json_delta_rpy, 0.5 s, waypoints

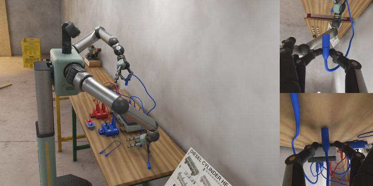R 510 -349 48, 3 73 -68, -100 5 1, 34, tips 0 -26 144, 23 103 129, 0 25 146, -23 103 129. L 416 -221 497, 1 -75 -66, 100 1 0, 11, tips 0 14 145, 23 -77 146, 0 -15 146, -23 -77 146. Base. Camera -190 -1623 1026, 42 82 -38, 90 -42 9

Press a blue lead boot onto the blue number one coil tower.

{"right": {"position": {"x": -0.2, "y": 4.9, "z": -3.6}, "rotation": {"roll": -0.1, "pitch": 0.0, "yaw": -0.1}, "grip": 0.26, "thumb": {"thumb_x": 0.0, "thumb_y": 1.0, "thumb_z": 0.0}, "index": {"index_x": 0.0, "index_y": 0.1, "index_z": -0.1}, "middle": {"middle_x": 0.0, "middle_y": -1.0, "middle_z": 0.0}, "ring": {"ring_x": 0.0, "ring_y": 0.5, "ring_z": 0.3}}, "left": {"position": {"x": -0.5, "y": -0.1, "z": 0.3}, "rotation": {"roll": 0.0, "pitch": -0.1, "yaw": 0.0}, "grip": 0.00, "thumb": {"thumb_x": 0.0, "thumb_y": -19.6, "thumb_z": -9.3}, "index": {"index_x": 0.0, "index_y": -0.3, "index_z": -0.1}, "middle": {"middle_x": 0.0, "middle_y": 30.0, "middle_z": -16.1}, "ring": {"ring_x": 0.0, "ring_y": 0.1, "ring_z": 0.1}}, "base": {"forward": 0.0, "left": -0.1, "turn_left": 0.0}}
